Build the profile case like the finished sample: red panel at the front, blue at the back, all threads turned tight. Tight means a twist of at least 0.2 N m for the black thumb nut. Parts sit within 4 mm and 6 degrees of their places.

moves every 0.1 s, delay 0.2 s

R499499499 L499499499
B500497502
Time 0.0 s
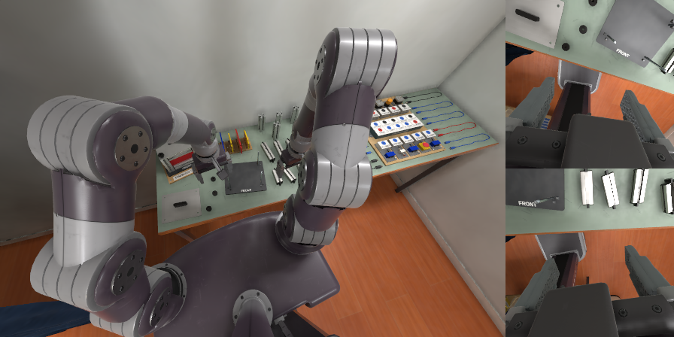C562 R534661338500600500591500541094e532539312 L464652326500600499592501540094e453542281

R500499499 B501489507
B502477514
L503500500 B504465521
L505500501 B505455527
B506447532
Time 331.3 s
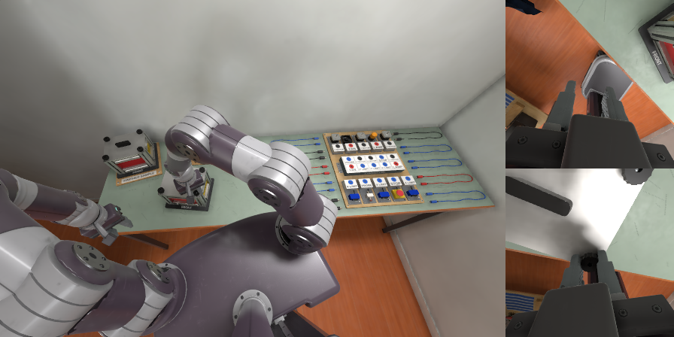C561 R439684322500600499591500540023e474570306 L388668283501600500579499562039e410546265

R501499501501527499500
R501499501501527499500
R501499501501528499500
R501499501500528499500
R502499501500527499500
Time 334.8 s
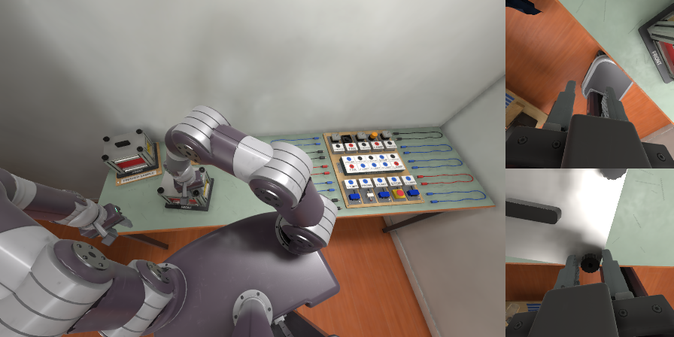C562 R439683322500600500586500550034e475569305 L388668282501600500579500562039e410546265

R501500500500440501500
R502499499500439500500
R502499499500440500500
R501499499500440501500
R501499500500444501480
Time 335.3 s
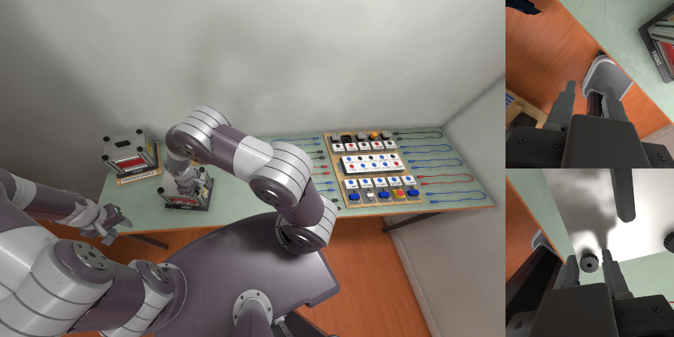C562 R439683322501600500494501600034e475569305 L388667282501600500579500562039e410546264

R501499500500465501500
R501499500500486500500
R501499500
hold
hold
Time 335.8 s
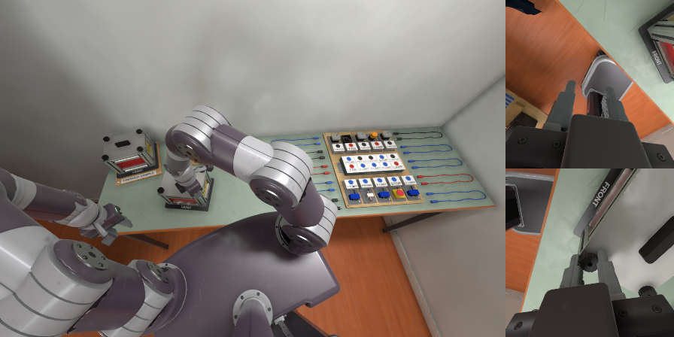C561 R439683322501600500435501576023e475569305 L388667282501600500579500562039e410546265

R501499500500511500500
R501499500500522500500
R501499500500528500500
R501499500500528500500
R501499500500528500500
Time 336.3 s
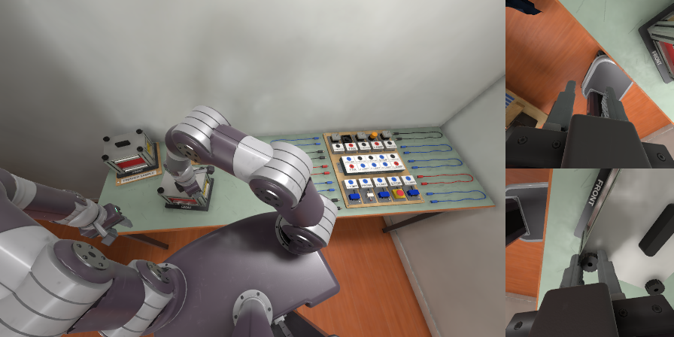C561 R439683322500600499456501590023e475569305 L388667282501600500579500562039e410546265

R501499500501528500500
R501499500501528500500
R501499500500527500500
R501499500500527500500
R501499500500527499500
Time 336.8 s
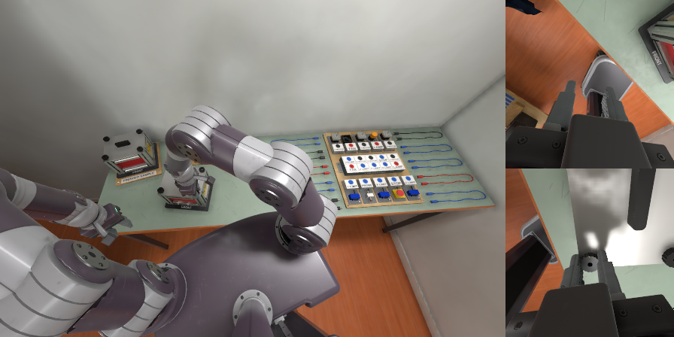C561 R439683322500600499505501600023e475569305 L388667282501600500579500562039e410546265

R501499500500527499500
R501499500501527499500
R501499500501527500500
R501499500501527500500
R501499500501527500500
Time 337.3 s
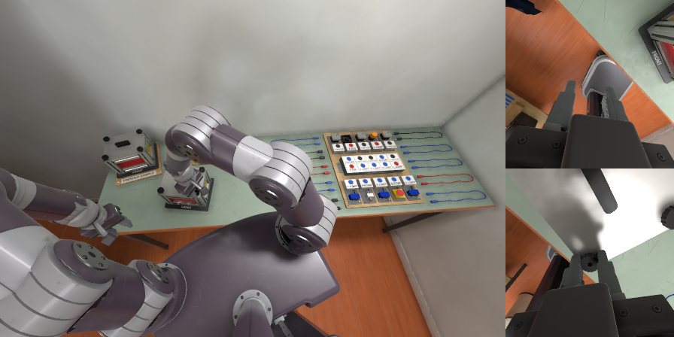C561 R439683322500600499552501585023e475569305 L388667282501600500579500562039e410546265

R501499500501527500500
R501499500501527499500
R501499500500527499500
R501499500500527500500
R501499501501527500500
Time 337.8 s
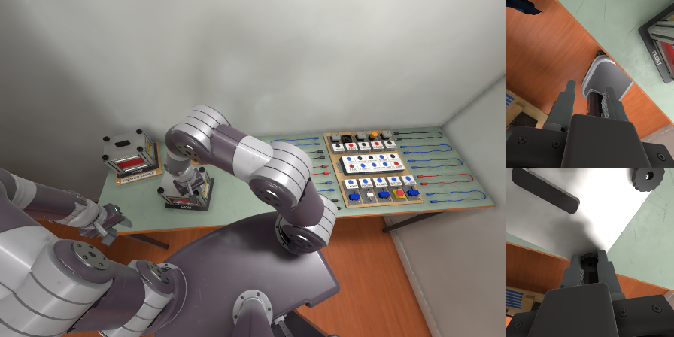C561 R438683322500600499587500550023e474569305 L388667282501600500579500562039e410546265

R501499501501527499500
R501499501500527499500
R501499500500527499500
R501499500501527499500
R501499500501527499500
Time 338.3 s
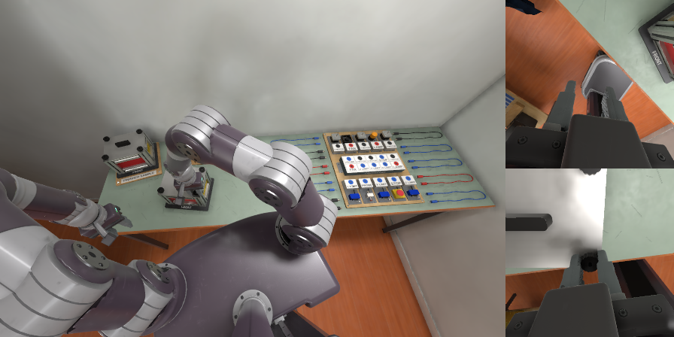C561 R438683322500600499600500507023e474569306 L388667283501600500579499562039e410546265

R501499500500527499500
R502499500500528500500
R502499500500528499500
R502499500500527499500
R502499500500527499500
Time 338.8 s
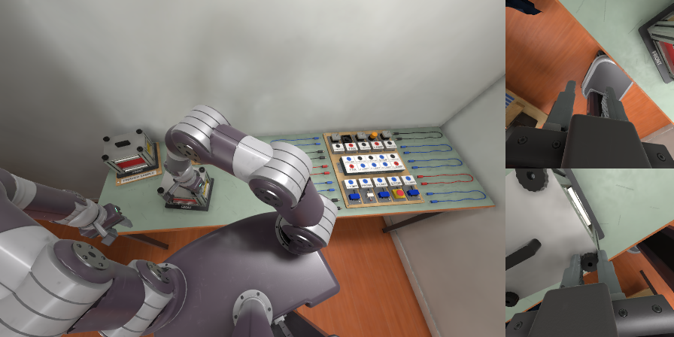C561 R439683322500600499591500458023e475569305 L388668282501600500579499562039e410546265

R502499500500527499500
R502499500500527499500
R502499500500527499500
R502499500500527499500
R502499500500527499500
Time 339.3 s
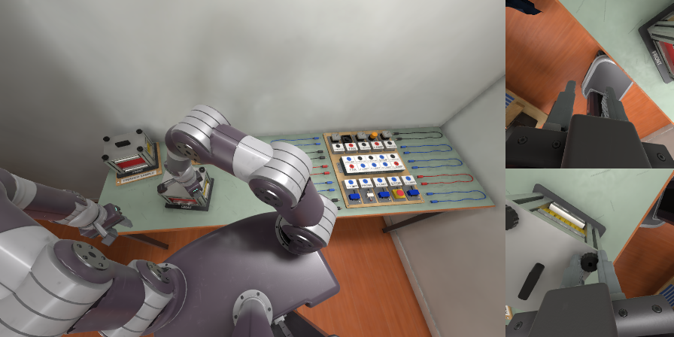C561 R439683322500600500556500417023e475569305 L388667282501600500579499562039e410546265

R502499500500526499500
R502499500500520499500
R501499500500496500500
hold
hold
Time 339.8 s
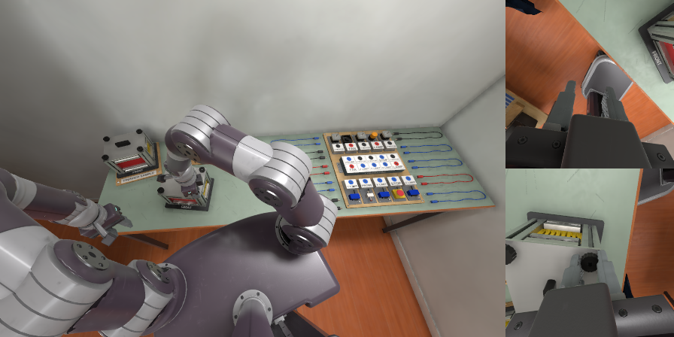C561 R439683322500600500524500403023e475569305 L388667282501600500579499562039e410546265

hold
hold
R501499500500512500500
R501499500500523500500
R501499500500519500500
hold
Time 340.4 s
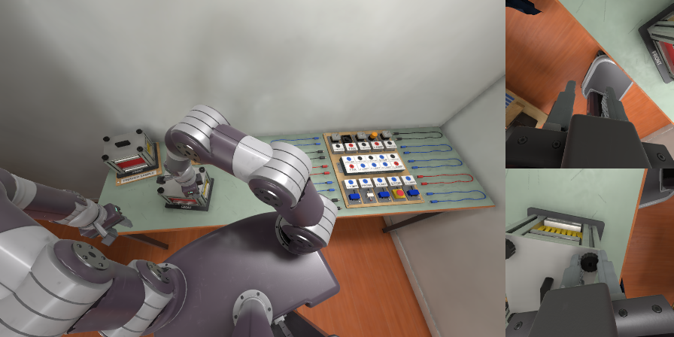C561 R438683322500600500522500403023e474569305 L388667282501600500579500562039e410546265

R501499500500503500500
hold
hold
R501499500500501500516
hold
hold
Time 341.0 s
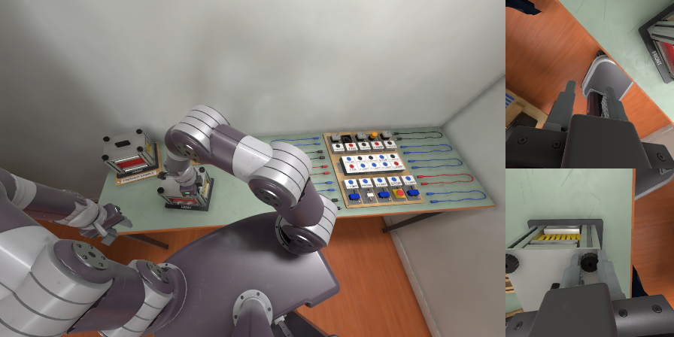C561 R438683322500600500511500401023e474569305 L388667282501600500579499562039e410546265

hold
R502497499
R502488499
R504478500500500500521
R514476503
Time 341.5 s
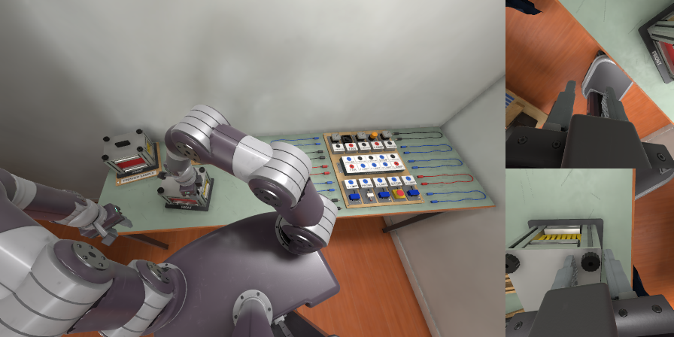C562 R438683322500600499511500401039e475568305 L388668282501600500579500562039e410546264

R527479506
R540481509
R547481511
R550480511
R549481511
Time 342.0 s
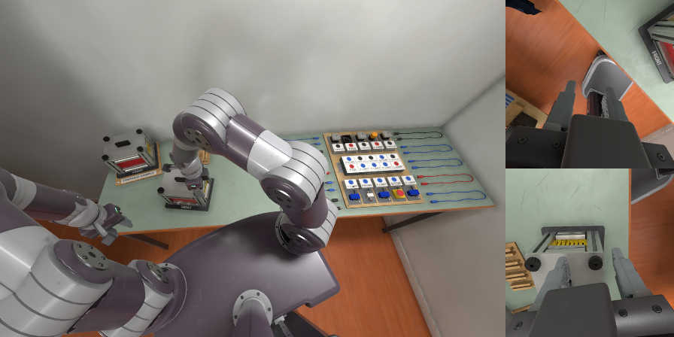C561 R448672325499600500511500401060e484559305 L388668282501600500579499562039e410546265

R542485508
R532489506
R518494503
R507498501501500500500
hold
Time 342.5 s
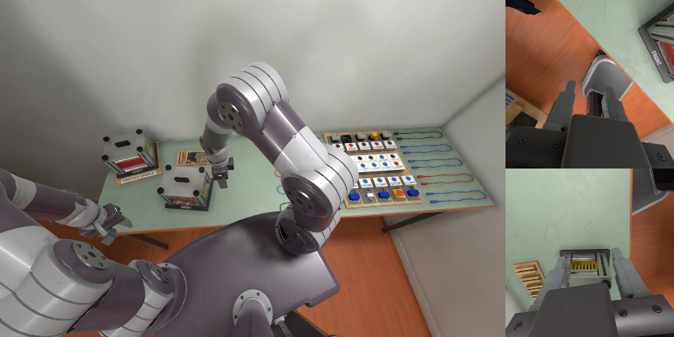C561 R470664330499600499511500401060e498549306 L388667282501600500579499562039e410546265

hold
hold
hold
hold
hold
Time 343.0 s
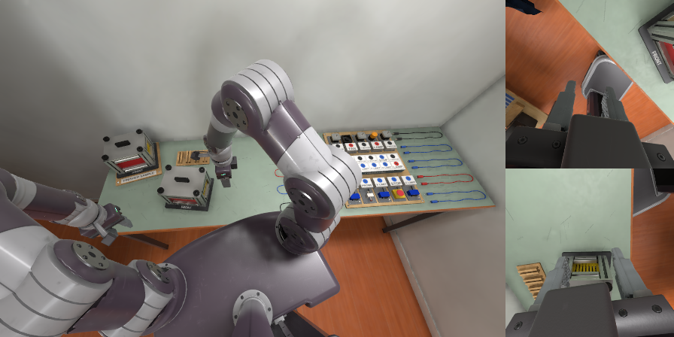C562 R472664331499600500511500401060e500548305 L388667282501600500579500562039e410546265

hold
hold
hold
hold
hold
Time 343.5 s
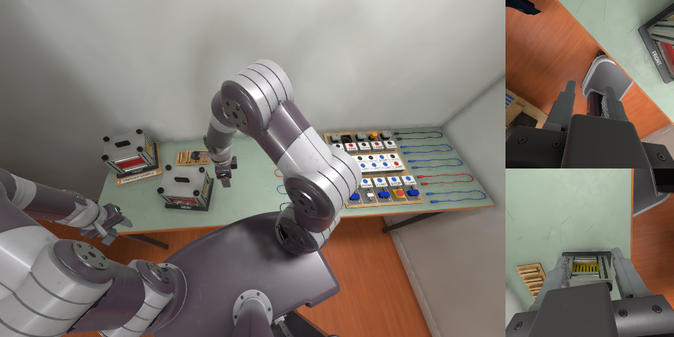C562 R471664331499600500511500401060e500548305 L388667282501600500579500562039e410546265

done
